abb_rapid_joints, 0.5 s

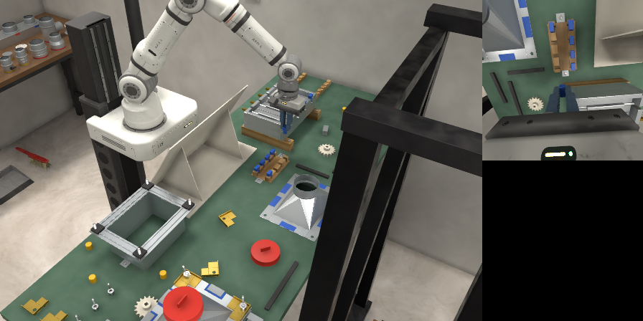R joints -22 30 102 -1 49 111, 553 201 141, 0 -1 -100, -100 -3 0, 11. Torso joints 532. Base. Camera 1162 -929 1051, -44 63 -64, 82 57 -1
MoveAbsJ [-22.4,29.5,101.9,-0.7,48.6,111.2], vmax, fine, tool0;
g_MoveTo 10.8;
Set_torso [531.8];
Set_base [0.0,0.0,0.0];

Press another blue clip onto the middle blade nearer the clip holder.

MoveAbsJ [-33.7,30.5,93.7,-0.3,56.1,122.2], vmax, fine, tool0;
g_MoveTo 0.0;
Set_base [0.2,0.0,0.0];
